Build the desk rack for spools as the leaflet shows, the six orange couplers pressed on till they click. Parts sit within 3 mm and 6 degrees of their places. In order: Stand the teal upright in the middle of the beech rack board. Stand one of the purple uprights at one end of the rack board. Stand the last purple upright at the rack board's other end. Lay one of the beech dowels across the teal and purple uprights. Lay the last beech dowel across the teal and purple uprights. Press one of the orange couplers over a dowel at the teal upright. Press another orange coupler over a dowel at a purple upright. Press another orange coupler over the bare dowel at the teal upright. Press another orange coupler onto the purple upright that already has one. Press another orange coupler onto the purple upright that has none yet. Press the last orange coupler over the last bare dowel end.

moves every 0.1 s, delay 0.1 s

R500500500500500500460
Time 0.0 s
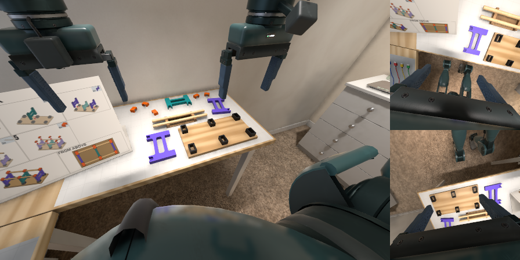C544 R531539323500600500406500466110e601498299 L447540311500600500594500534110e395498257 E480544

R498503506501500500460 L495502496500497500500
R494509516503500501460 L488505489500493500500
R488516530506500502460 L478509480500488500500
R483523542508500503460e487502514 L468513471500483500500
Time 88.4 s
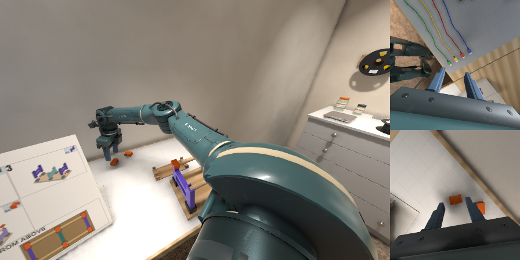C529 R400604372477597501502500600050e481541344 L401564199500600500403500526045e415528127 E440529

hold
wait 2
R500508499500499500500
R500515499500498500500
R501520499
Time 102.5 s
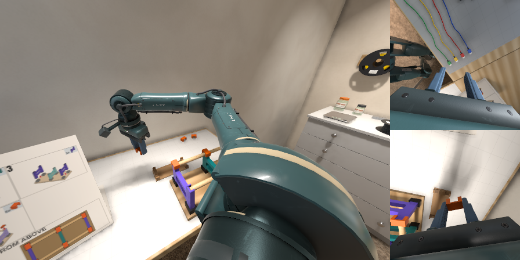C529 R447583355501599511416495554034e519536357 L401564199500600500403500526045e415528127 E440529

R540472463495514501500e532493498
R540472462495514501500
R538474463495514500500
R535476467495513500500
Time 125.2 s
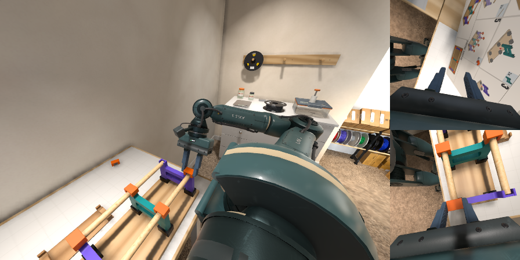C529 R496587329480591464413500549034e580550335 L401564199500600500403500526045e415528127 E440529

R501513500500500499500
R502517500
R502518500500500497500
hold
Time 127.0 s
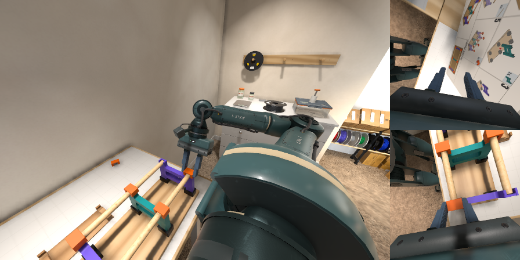C529 R496587329480591463413500549034e579550335 L401564199500600500403500526045e415528127 E440529

hold
hold
hold
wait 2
R498489501500503499500
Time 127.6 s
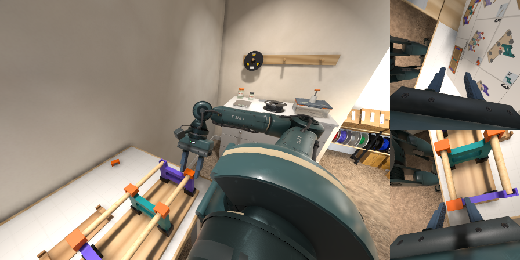C529 R496588329480591463413500549045e579550335 L401564199500600500403500526045e415528127 E440529

R492479504500507498500
R475477511501515494500
R459482518502524490505
R448490523503530489500
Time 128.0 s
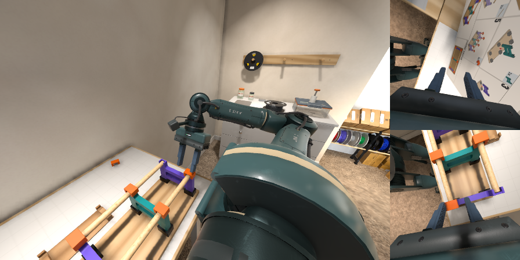C529 R491581332479592466420504560045e574548340 L401564199500600500403500526045e414528127 E440529

R445498525503531490500
R443503526503532492500e445487523
R443506526503533493500e445486518
R444508526504533494500e445488513
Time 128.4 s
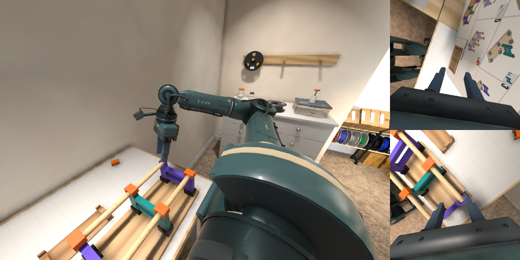C529 R464579343481596481461511592050e545541355 L401564199500600500403500526045e415528127 E440529

R444510526504533494500e444491509
R445510525504532496500e445492504
R445512525504533497500e446491499
R446513526505533498500e446494495
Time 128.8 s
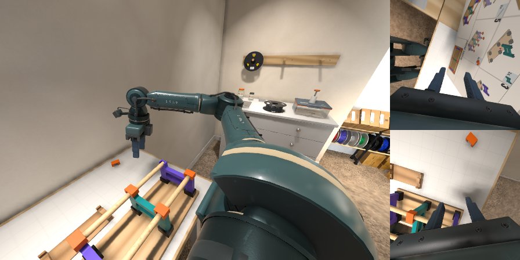C529 R440583354484598494510508599050e520537357 L401564199500600500403500526045e415528127 E440529

R445514527505533499500
R447517526505533500500
R449521525505533501500
R453527523506532502500
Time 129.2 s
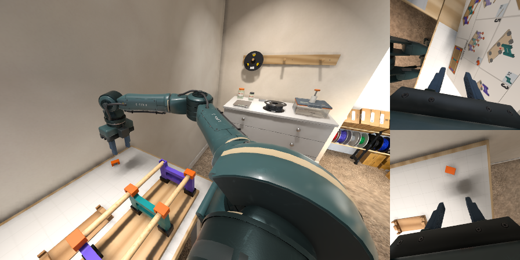C529 R416589365486599507557502582050e494537351 L401564199500600500403500526045e415528127 E440529

R461532520506529503500
R477530513504519503500
R492524507502510502500
R499514504
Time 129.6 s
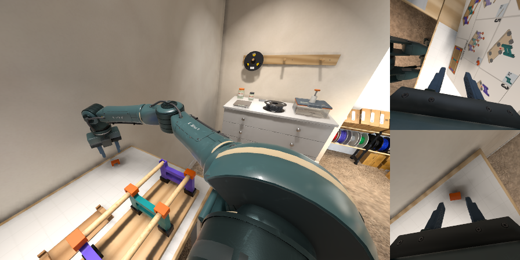C529 R402601371488598517582500557050e481543344 L401564199500600500403500526045e415528127 E440529

hold
R501500500501500500500
R501500500
hold
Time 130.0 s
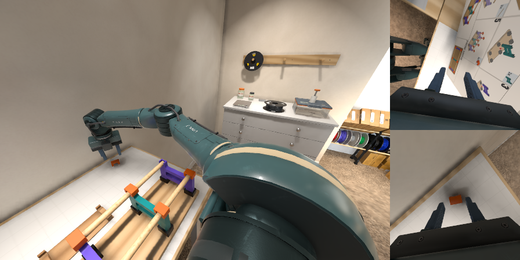C529 R402604371487597519583500555050e481544344 L401564199500600500403500526045e415528127 E440529

hold
hold
R500508500
R500515500
R500520500
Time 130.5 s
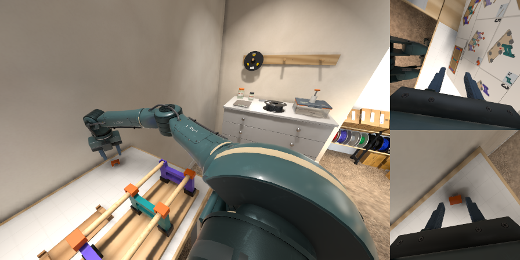C529 R402605372487597519583500555050e481544344 L401564199500600500403500526045e415528127 E440529

R499521499500500500495
R500518499
R500512500
R501506500
